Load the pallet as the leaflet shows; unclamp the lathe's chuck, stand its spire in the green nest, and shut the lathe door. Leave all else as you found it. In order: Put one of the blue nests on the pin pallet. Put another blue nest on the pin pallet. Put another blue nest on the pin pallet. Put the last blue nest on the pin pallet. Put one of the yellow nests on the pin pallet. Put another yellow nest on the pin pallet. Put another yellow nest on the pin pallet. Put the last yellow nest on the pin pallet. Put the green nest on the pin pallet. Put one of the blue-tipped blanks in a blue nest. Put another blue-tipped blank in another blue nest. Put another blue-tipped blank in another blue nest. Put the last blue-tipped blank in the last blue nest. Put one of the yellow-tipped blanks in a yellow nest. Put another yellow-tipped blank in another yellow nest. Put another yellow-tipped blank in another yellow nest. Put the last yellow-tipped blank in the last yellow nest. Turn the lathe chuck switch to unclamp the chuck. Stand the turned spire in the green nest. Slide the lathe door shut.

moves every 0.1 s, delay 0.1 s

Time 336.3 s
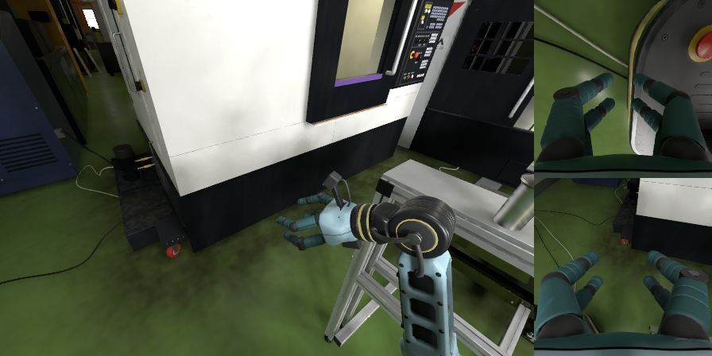C534 R517579334434550555564500577056t519464631i519536631m481536631r481464631e569616263 L443752239500600500600500500022t518519631i519481631m481481631r481519631e435622223 E500534

B570537467
B570537467
B571537467
B571537467
B570537467
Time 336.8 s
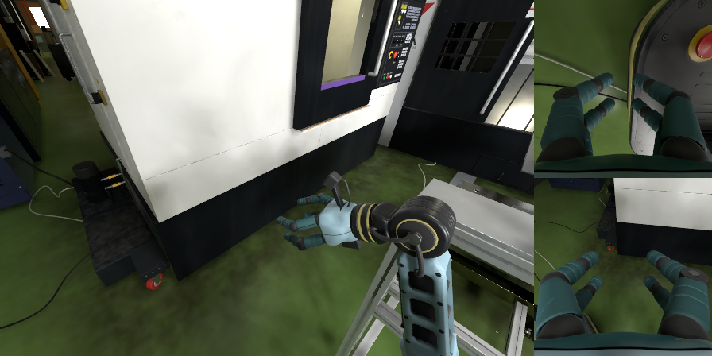C534 R517579334434550555564500577056t519464631i519536631m481536631r481464631e570616263 L443752239500600500600500500022t518519631i519481631m481481631r481519631e435622223 E500534

B570537467
B570537467
B569536468
B567536468
B566535469
